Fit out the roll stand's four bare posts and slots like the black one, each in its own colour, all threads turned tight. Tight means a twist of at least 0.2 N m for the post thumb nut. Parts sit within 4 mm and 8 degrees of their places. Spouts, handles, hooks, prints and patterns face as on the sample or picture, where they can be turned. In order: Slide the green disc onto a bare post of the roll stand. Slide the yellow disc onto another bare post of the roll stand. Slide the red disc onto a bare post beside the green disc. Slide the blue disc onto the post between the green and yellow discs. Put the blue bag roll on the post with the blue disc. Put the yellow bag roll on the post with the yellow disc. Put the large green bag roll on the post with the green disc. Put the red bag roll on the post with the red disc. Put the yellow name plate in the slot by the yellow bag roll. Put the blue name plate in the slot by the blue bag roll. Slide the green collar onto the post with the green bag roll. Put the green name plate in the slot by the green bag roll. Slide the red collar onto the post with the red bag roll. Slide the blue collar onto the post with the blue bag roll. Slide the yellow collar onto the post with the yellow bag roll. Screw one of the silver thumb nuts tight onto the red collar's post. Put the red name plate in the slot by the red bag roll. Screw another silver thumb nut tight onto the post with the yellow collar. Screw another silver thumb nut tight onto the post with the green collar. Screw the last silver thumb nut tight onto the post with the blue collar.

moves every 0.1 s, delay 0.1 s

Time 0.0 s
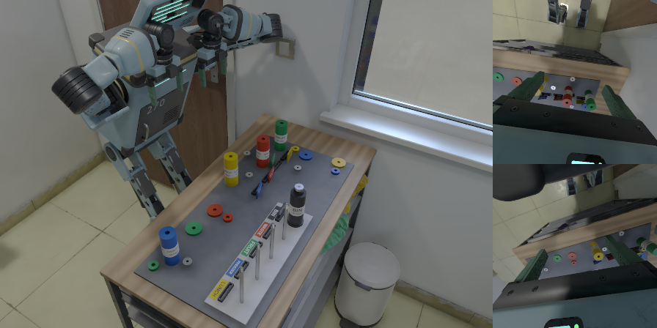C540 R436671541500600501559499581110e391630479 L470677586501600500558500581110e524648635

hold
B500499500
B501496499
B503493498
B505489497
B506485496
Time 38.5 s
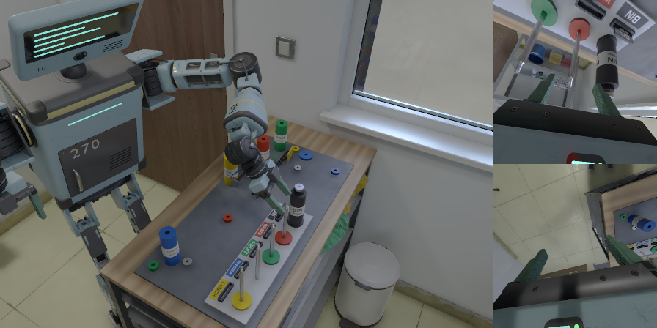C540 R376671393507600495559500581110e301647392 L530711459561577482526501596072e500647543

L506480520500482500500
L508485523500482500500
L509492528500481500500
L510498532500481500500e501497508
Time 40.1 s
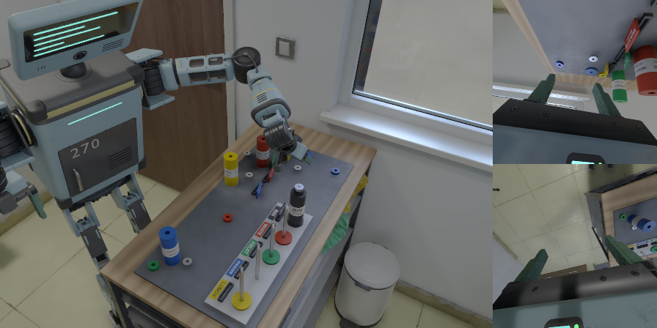C540 R376671393508600494559500581110e301647392 L550720524540577549421501561072e501654567

L512517542500482500500
L512518543500482500500
L511519543500482500500
L511518542500482500500
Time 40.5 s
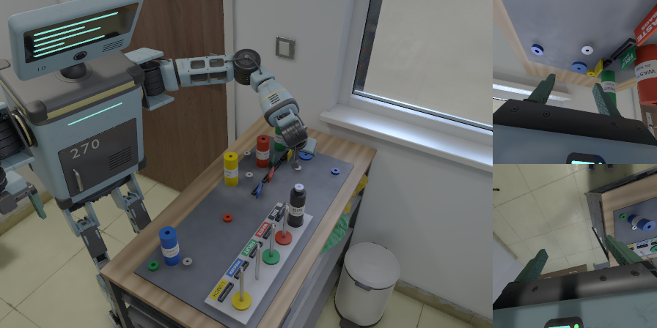C540 R376671393508600494559500581110e301647392 L555728543524578558407501537072e501659572

L512518542500483500500e500509502
L512519543501483500500
L510521538501485500500
L507524528500487499500
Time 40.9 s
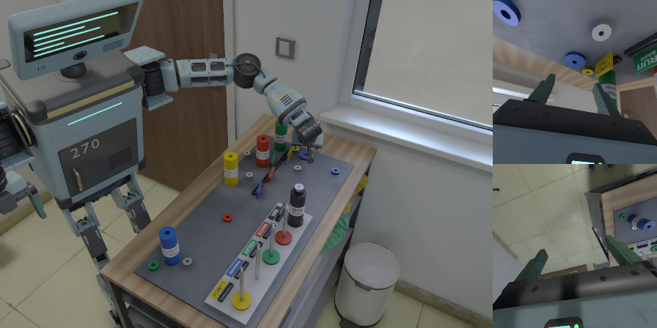C540 R376671393508600494559500581110e301647392 L560737561507577563401500510072e501665571

L505523516500491499500
L502520506
L500514500
hold
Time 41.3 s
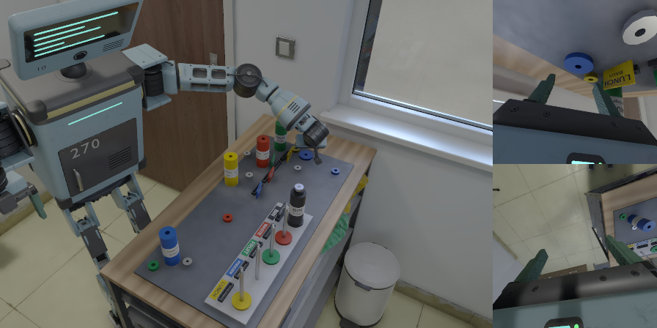C540 R376671393507600495559500581110e301647392 L562746567500577563400500500072e501671567

L500501500
hold
hold
L500506500
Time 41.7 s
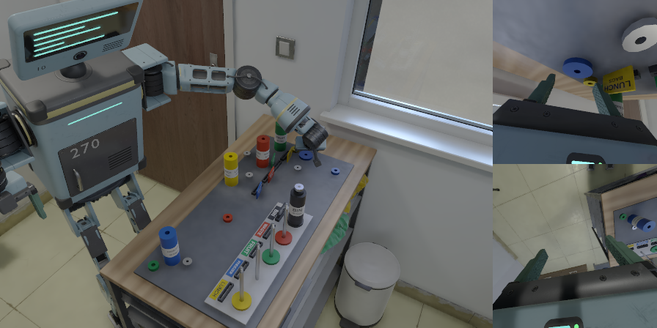C540 R376671393507600494559500581110e301647392 L562747567500577563400501500072e501671567

L500511500
L500513500
L500510500
L500506501
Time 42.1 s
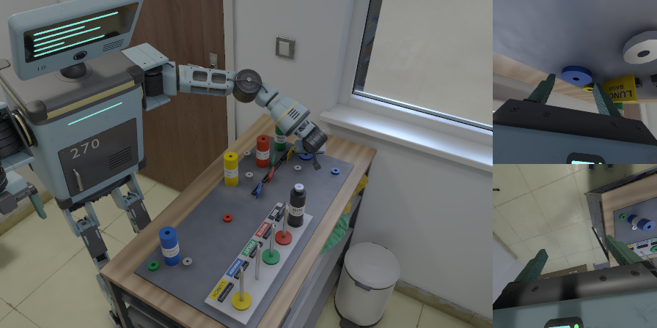C540 R376671393507600495559500581110e301647392 L562752567500577563400500500072e501674565

L500503500
hold
hold
L500500500500500500476
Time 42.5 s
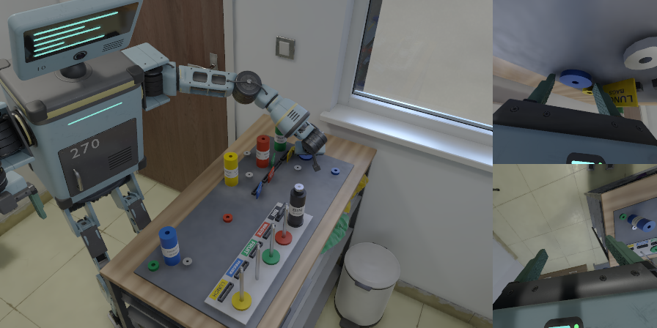C540 R376671393507600494559500581110e301647392 L562753567500577563400501500072e501675565

hold
hold
hold
L500498500
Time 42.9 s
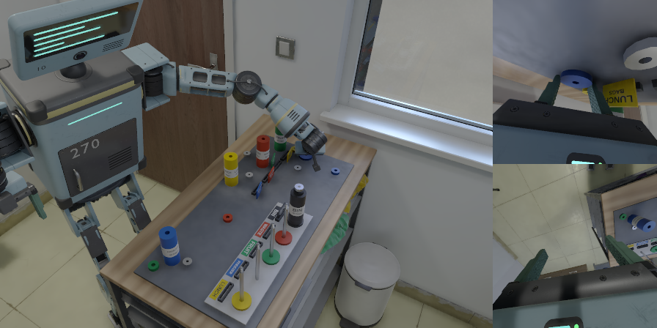C540 R376671393507600494559500581110e301647392 L562753567500577563400501500052e501675565

L500490500500502500495
L501479500500504500500
L502465500500509500500e500473522
L502455499500513500500
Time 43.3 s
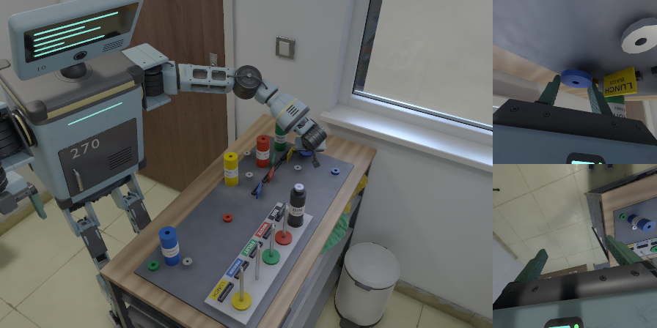C540 R376671393507600495559500581110e301647392 L562744567506577563400501508051e501668571

L500449496500516500500
L500449492500517501500
L498453486500518501500
L496458480500518500500e493485518
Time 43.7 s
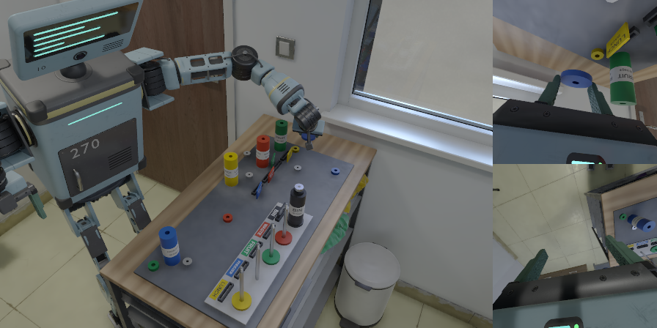C540 R376671393507600495559500581110e301647392 L562721564522578559406501533051e498658585

L494464474501518500500e495486510
L491470468501518500500
L488477461500519500500
L486483456500519500500
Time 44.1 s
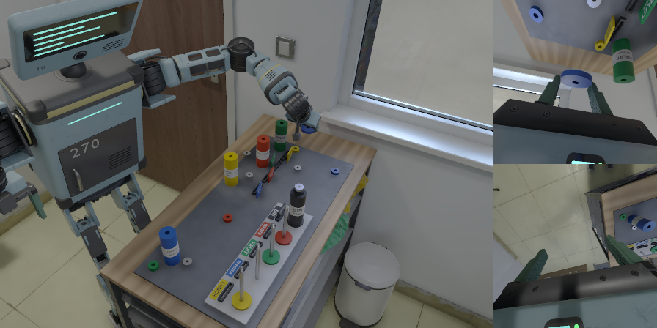C540 R376671393507600495559500581110e301647392 L558707550539577551419502559051e496653588

L485489452500518500500
L484494448500517501500e506490478
L483498447500516501500e506489475
L482499447500516500500e506492473
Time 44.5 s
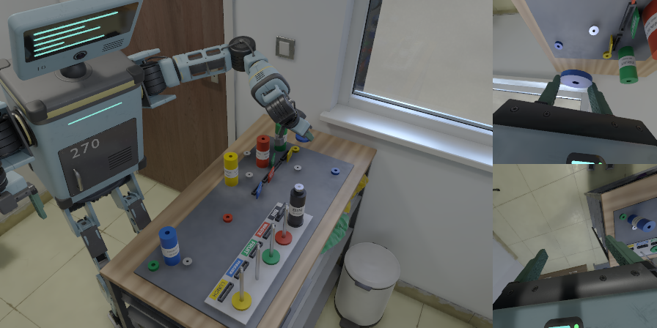C540 R376671393507600494559500581110e301647392 L552704531549577541435501576051e498650582

L482500448500516500500e505494473
L482499448499516500500e504494472
L482499447499516500500e503493470
L482501448500516500500e502494468
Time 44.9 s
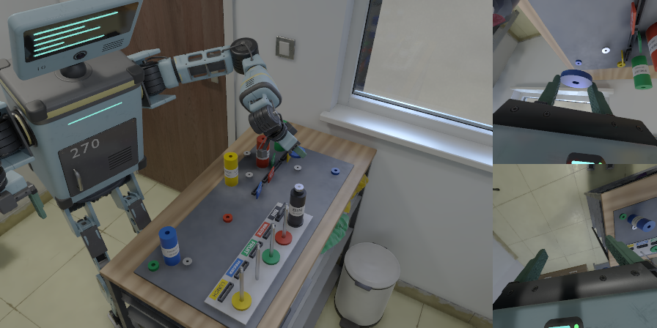C540 R376671393507600494559500581110e301647392 L542704505559577526458502591051e500646566

L482500447500516500500
L482499447500516501500
L481500447500516501500
L481499447499516500500e497496467
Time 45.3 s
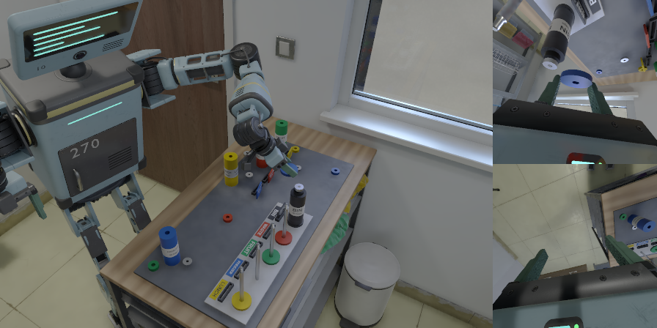C540 R376671393507600494559500581110e301647392 L534704482563577511482501598051e500645552

L481499447499516500500e495495467
L481499448500516500500e494498467
L480498447500517500500e492499467
L480500447500517500500e491502467
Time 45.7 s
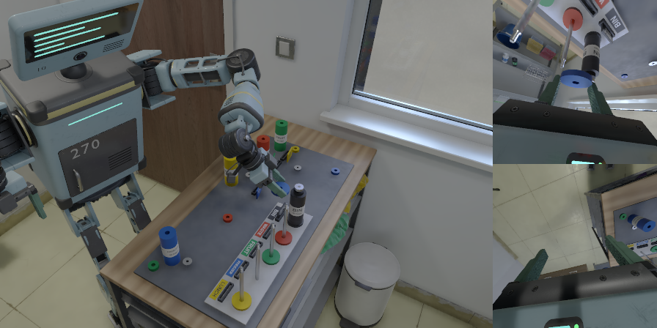C540 R376671393507600494559500581110e301647392 L525704458564577495506501600051e498644536

L481498447499516500500e490502468
L480501448499516500500e489503468
L480499447499516500500e487504468
L480498448500516500500e485505468
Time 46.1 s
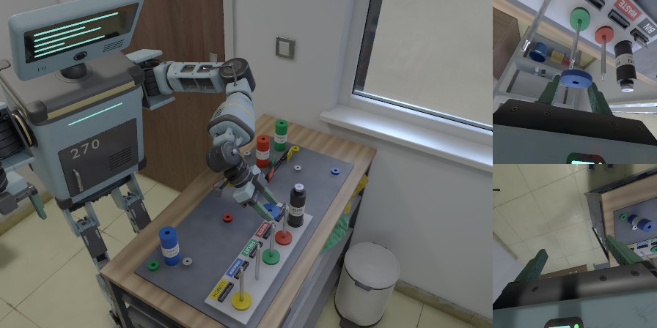C540 R376671393507600494559500581110e301647392 L516703435560577479530502595051e492645522

L482503453500515500500e485507471
L485507460499513500500e488509476
L491509475499510500500
L496511491500506500500
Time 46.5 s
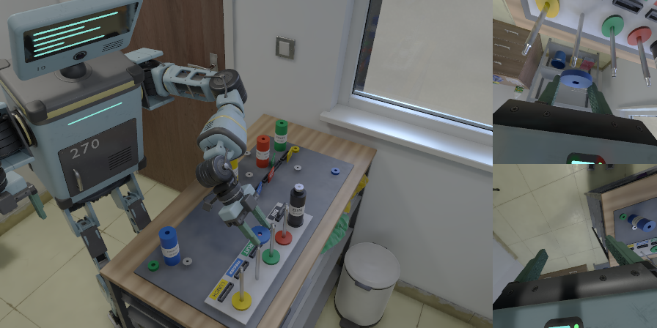C540 R376671392507600495559500581110e301647392 L509706418555577468548502588051e487649511

L500506499
hold
hold
hold
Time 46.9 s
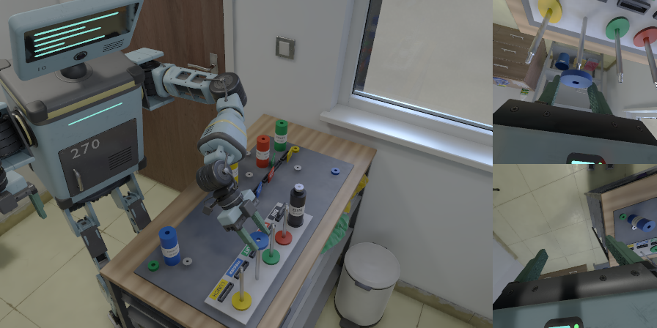C540 R376670393507600494559500581110e301647392 L509707418554577467550502587051e487650512

L500505500
L500511500
L500514500
L499514500
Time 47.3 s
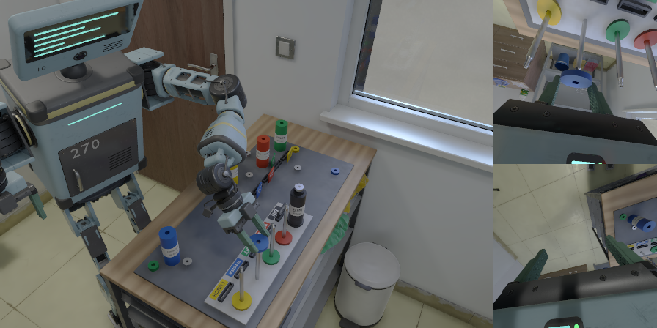C540 R376671393507600495559500581110e301647392 L509711417554577467550502587051e488652511

L499516500
L500520500
L500528500e498513496
L500535500499500499500e497516495
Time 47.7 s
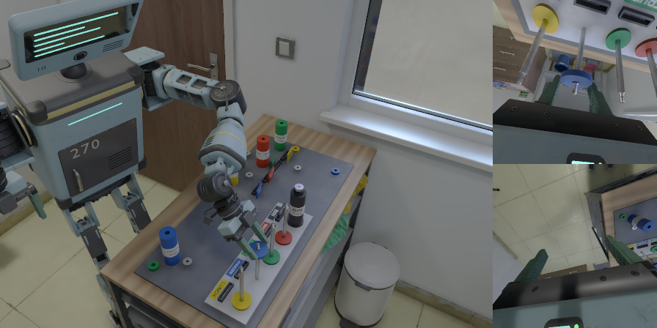C540 R376671393507600494559500581110e301647392 L509721417554577467550502587051e487657510

L500539500e497520495
L500540500500500500500e496523495
L500539500e495523495
L500536500e494521495
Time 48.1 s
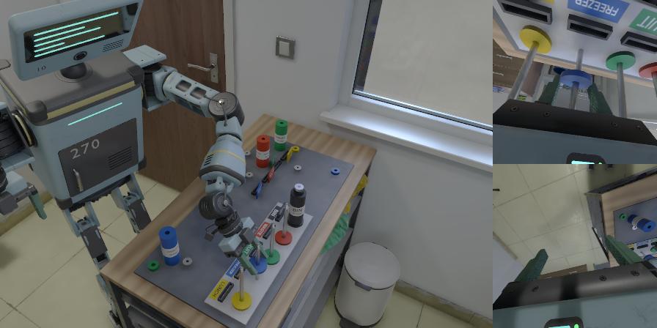C540 R376670393507600494559500581110e301647392 L509738417555577467550502587051e485667507

L499530501
L500520500
L500514500
L500511500
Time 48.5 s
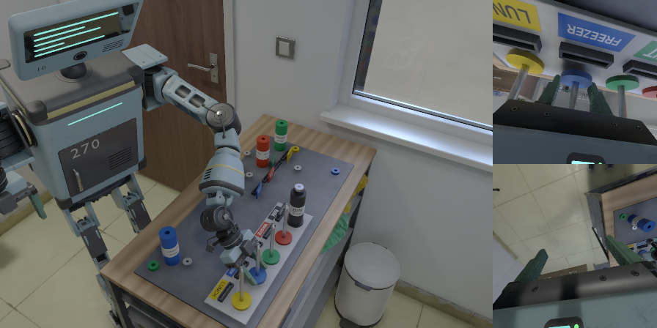C540 R376671393507600494559500581110e301647392 L509748417555577467549502587051e483673506

L500506500
hold
hold
L500501500500500500516
hold
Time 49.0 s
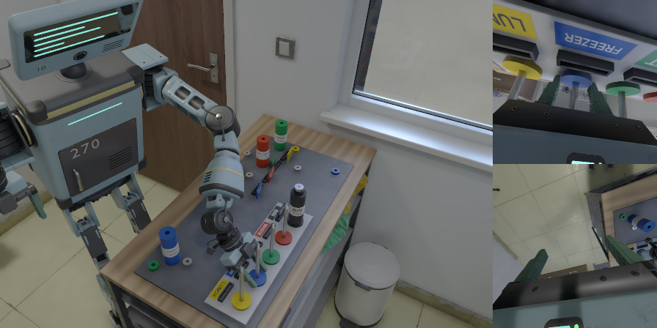C540 R376671393507600494559500581110e301647392 L509750417555577467549502587051e483674505

hold
hold
L497496502
L493490505
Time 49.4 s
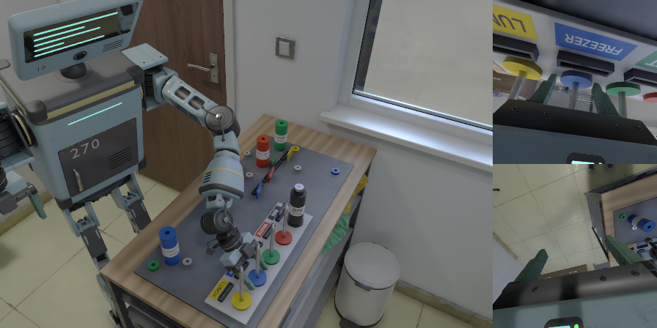C540 R376671393507600495559500581110e301647392 L509750417555577467549502587067e483674506

L491479505500498501500
L490470505501494503500e504479502
L483467506501490505500e501476499
L471469509501488506500e499478498
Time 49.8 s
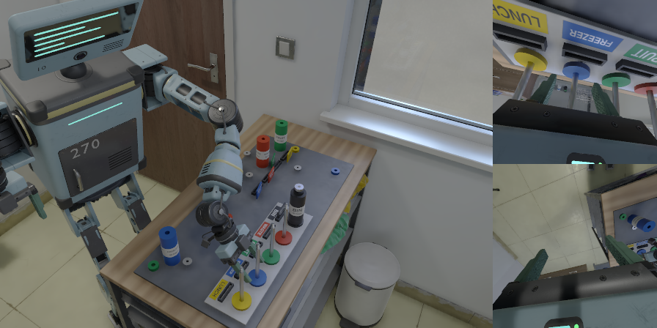C540 R376671393507600494559500581110e301647392 L505739420554579471544503590067e485666507

L460473512502487506500e497482496
L455479514502487506500e495486493
L452483514502487506500e493489492
L451483514501487506500e492490491
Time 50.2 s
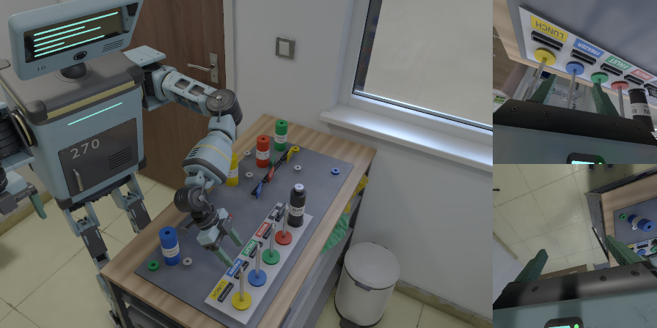C540 R376671393507600495559500581110e301647392 L487729426551584483526504596067e483659505

L451483514501487506500e490491490
L451484514502487506500e489493488
L451483513502487506500e488493488
L450485514502488506500e488495488
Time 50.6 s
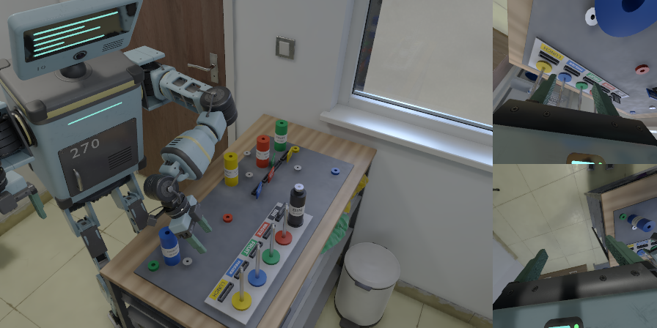C540 R376671393507600495559500581110e301647392 L466721432546588494507504600067e479655500

L453485513501488506500e487496488
L457491512501489506500e488500488
L468498509501491505500e490502491
L484506505501494503500
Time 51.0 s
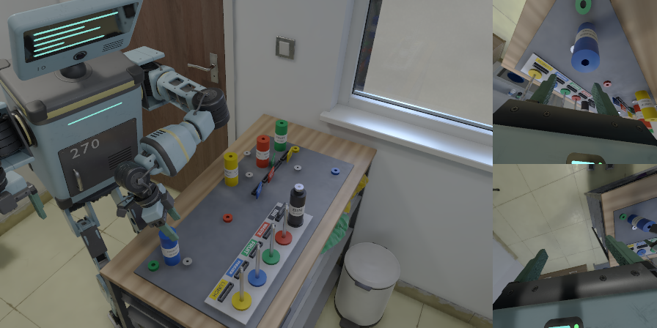C540 R376671393507600495559500581110e301647392 L446716438539592502490502599067e474655495

L495507501501496502500
L499506500
L500501500500500500500
hold
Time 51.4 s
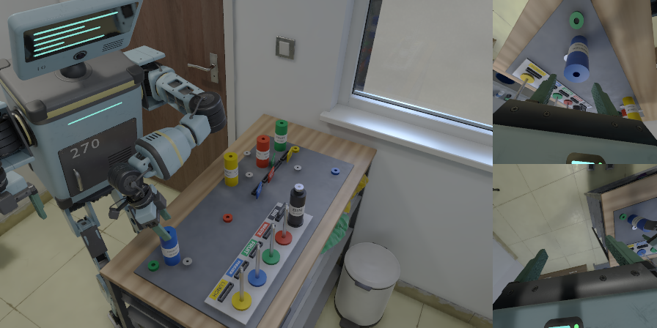C540 R376671393507600495559500581110e301647392 L443718439536593506485500599067e473656495

L501500500
hold
hold
L501500500
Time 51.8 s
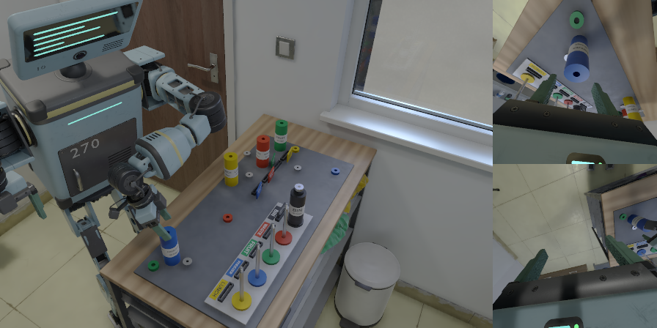C540 R376671393507600494559500581110e301647392 L444718439537593505485500599067e473656495

hold
hold
hold
L500508500500501500500
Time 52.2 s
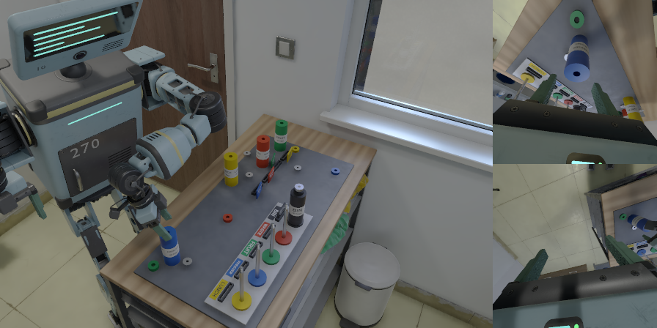C540 R376671393507600494559500581110e301647392 L444718439537593505485500599067e473656495

L500516500500502500500
L500522500500503500500
L500523499500503500500
L500521500500502500500
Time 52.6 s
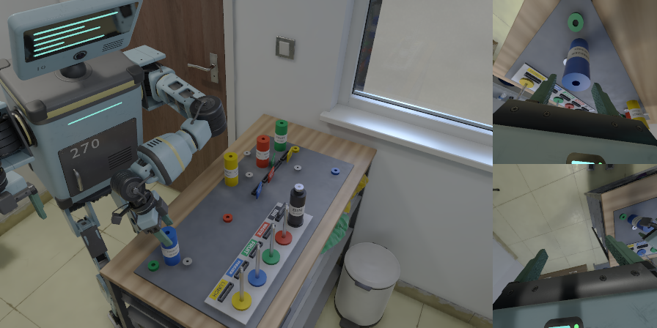C540 R376671393507600495559500581110e301647392 L444727438537593504489500599067e473661494

L500516500499502500500
L500509500
L500503501
hold
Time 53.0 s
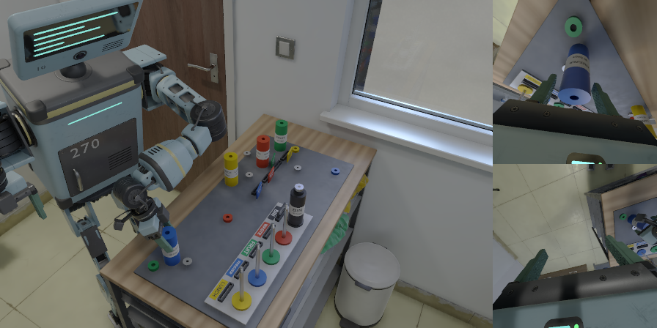C540 R376671393507600494559500581110e301647392 L444731439537593503490501600067e473664495

L500500500
L500500500500500500475
hold
hold
hold
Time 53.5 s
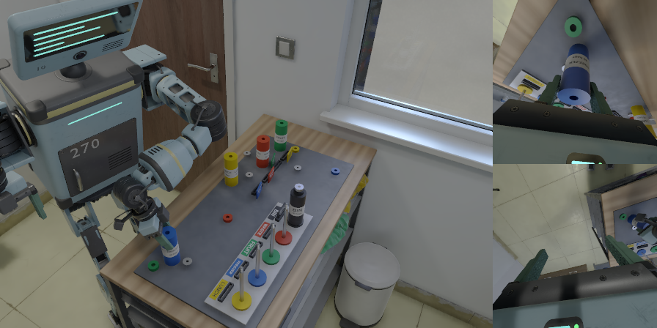C540 R376671393507600494559500581110e301647392 L444731439537593503490501600048e473664495

L500499499
L502492499500501500493
L505482498500503500504
L516474495500505500500e508481507
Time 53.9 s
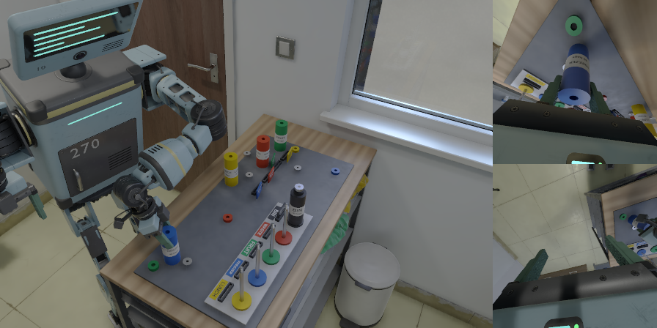C540 R376671393507600495559500581110e301647392 L444729438537593502492501600048e474663495

L527470492501507500500
L535468490500508500500
L538469489500509500500
L539469488500509500500
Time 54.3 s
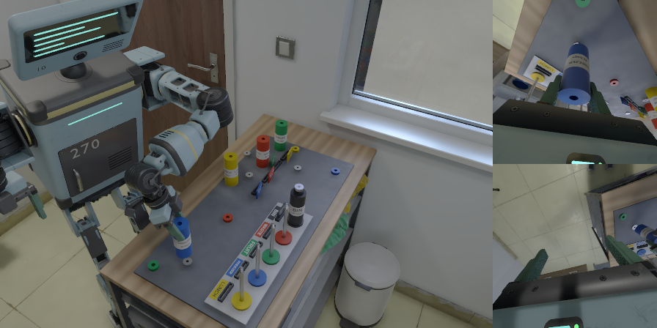C540 R376671393507600494559500581110e301647392 L459714434537593498505501600048e480654501

L538468487500509500500
L538468488500509499500
L538469488500509500500e505484510
L539469488500509500500e503485509
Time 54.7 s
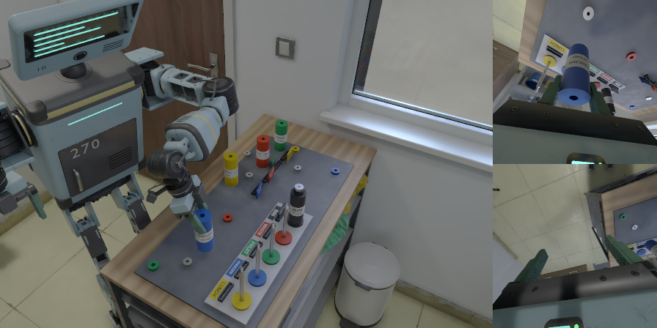C540 R376671393507600495559500581110e301647392 L476700428536593493518500598048e483647506

L539469489499509499500e502488506
L538469489499509499500e500489503
L538469488500509500500
L538469487500510500500
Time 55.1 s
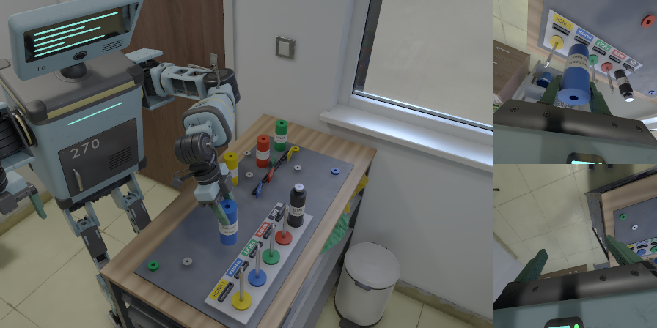C540 R376671393507600495559500581110e301647392 L493687423534593487532501595048e482643507

L538473488500510500500
L533489490500511499500
L526507492500512499500
L515517495500508499500
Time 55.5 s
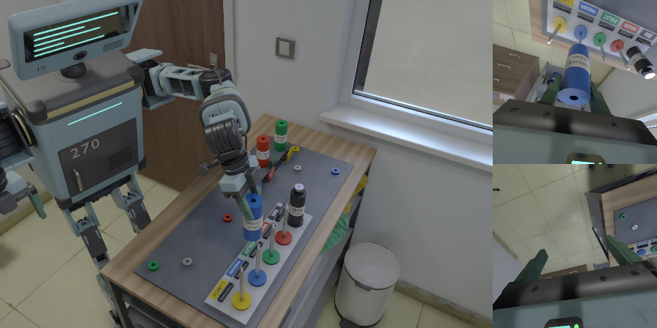C540 R376671393507600494559500581110e301647392 L507682418531593482547501588048e480643504

L505516498499504500500
L500509500
hold
L499500500
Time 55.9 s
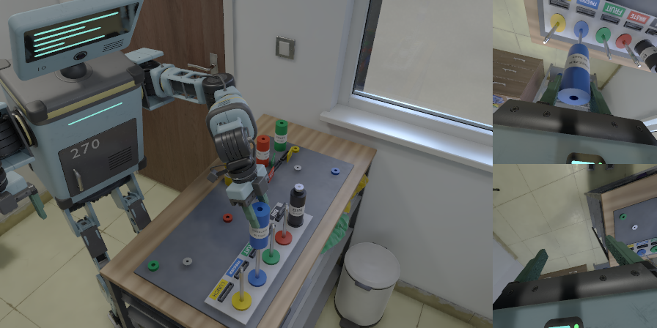C540 R376671393507600494559500581110e301647392 L509686418531593480550502586048e482646505

hold
hold
hold
L498499500
hold
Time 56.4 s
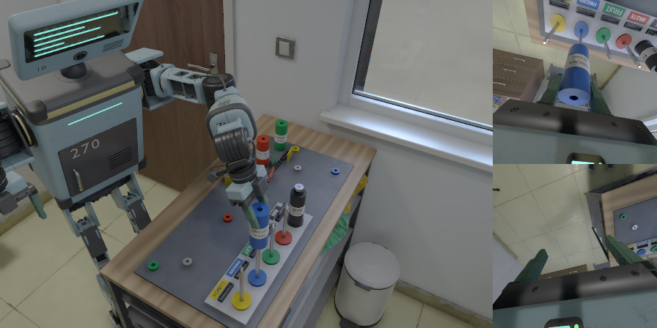C540 R376671393507600495559500581110e301647392 L509687418531593480550502586048e482646505

hold
hold
L500505501
L500511501
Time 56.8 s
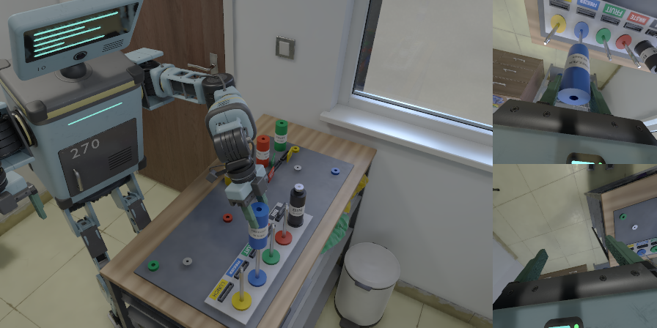C540 R376671393507600494559500581110e301647392 L508687418531593480550502586048e482646505

L501513501
L501512500e502503501
L500514500e502503501
L500518500
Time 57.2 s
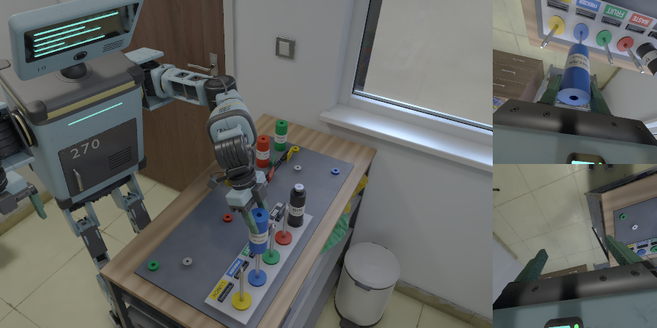C540 R376671393507600495559500581110e301647392 L508693418531593480550502586048e483649506

L500525500
L500532501
L500536500
L500537500
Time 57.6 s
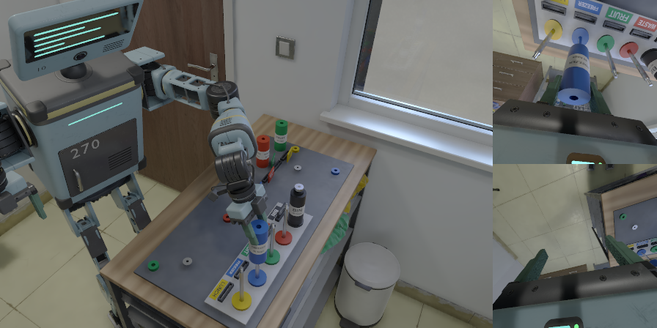C540 R376671393507600495559500581110e301647392 L509705418531593480550502586048e484653506

L499537500e500517499
L499534500e499514499
L500527500
L500520500
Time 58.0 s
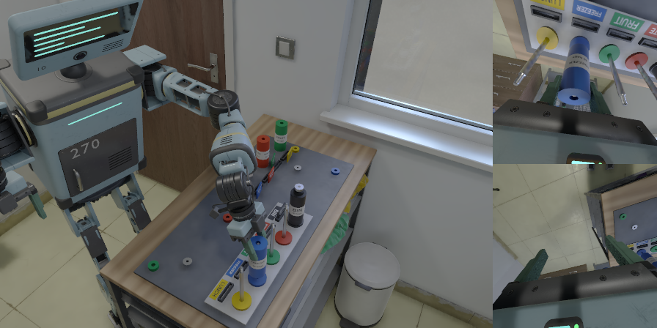C540 R376671393507600494559500581110e301647392 L508721418531593480550502587048e484661506

L500513500
L500509501
L500505501
hold
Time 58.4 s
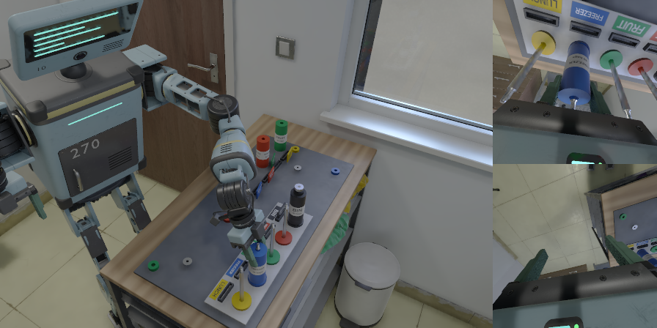C540 R376671393507600494559500581110e301647392 L509726418531593480550502587048e484665506

hold
hold
L500500500500500500513
hold
hold
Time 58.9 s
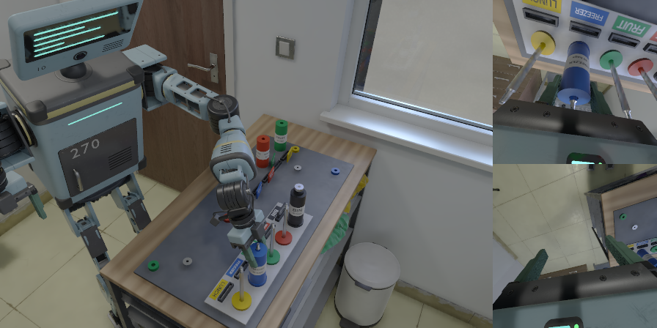C540 R376671393507600495559500581110e301647392 L509726418531593480550502587061e484665506

L500500500
L500499500
L500491500
L500482500
L500476500
